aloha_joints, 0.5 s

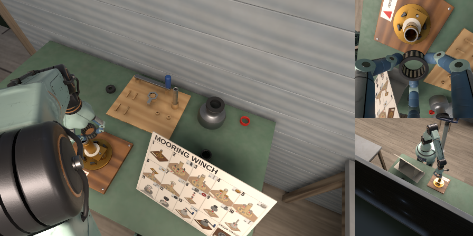R joints -47 20 102 -5 53 54, 328 348 232, 1 1 -100, 100 -7 1, 42, tips 0 -30 146, 26 14 146, -25 14 146. Torso joints 303. Base. Camera 144 -37 867, 48 18 -86, 40 -92 4
[-0.817, 0.346, 1.788, -0.094, 0.930, 0.944, 0.30, 0.000, -0.030, 0.146, 0.026, 0.014, 0.146, -0.025, 0.014, 0.146, 0.303, 0.000, 0.000, 0.000]

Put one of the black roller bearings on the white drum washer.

[-0.888, 0.407, 1.788, -0.097, 0.869, 0.946, 0.19, 0.000, -0.019, 0.142, 0.013, 0.007, 0.141, -0.011, 0.007, 0.140, 0.303, 0.000, 0.000, 0.000]
